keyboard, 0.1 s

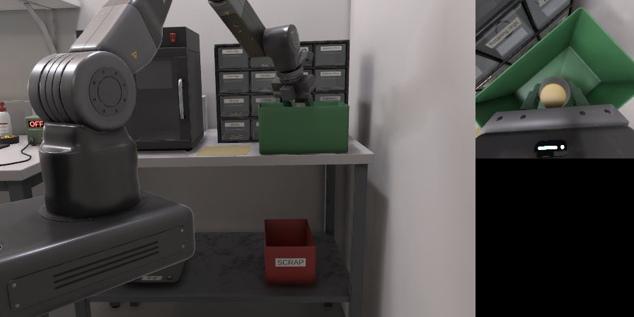R 174 136 1163, 27 90 33, 78 0 -63, 54. Camera 964, -1 21 98, 100 3 0

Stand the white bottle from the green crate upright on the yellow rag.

> r16 x8
